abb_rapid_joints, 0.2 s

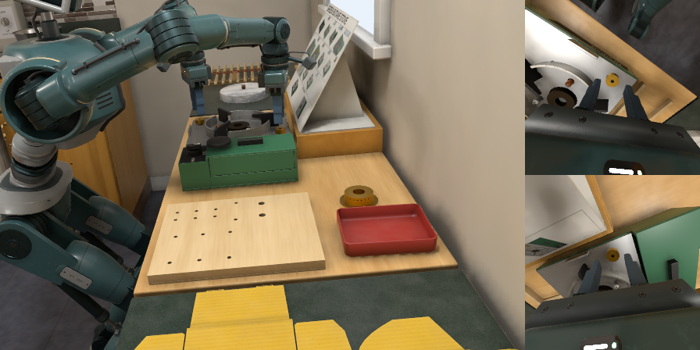R joints 114 14 -117 68 -60 81 59, 551 -84 116, -1 0 -100, -23 -97 0, 42. L joints 109 30 -95 119 -73 87 -78, 347 72 114, -1 0 -100, -26 97 0, 42. Torso joints 252. Base. Camera 407 -1280 506, 7 91 -41, 99 -11 -8
T_ROB_R: MoveAbsJ [113.8,13.8,-117.2,67.6,-60.0,81.2,58.9], vmax, fine, tool0;
T_ROB_R: g_MoveTo 41.7;
T_ROB_L: MoveAbsJ [108.6,30.5,-94.8,118.5,-73.3,86.8,-78.1], vmax, fine, tool0;
T_ROB_L: g_MoveTo 41.6;
Set_torso [251.8];
Set_base [0.0,0.0,0.0];

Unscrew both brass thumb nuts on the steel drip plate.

T_ROB_R: MoveAbsJ [111.9,14.1,-118.9,69.4,-60.9,77.8,65.6], vmax, fine, tool0;
T_ROB_R: g_MoveTo 40.6;
T_ROB_L: MoveAbsJ [105.6,30.4,-96.7,119.8,-77.4,84.8,-81.0], vmax, fine, tool0;
Set_base [-0.3,-0.1,0.0];
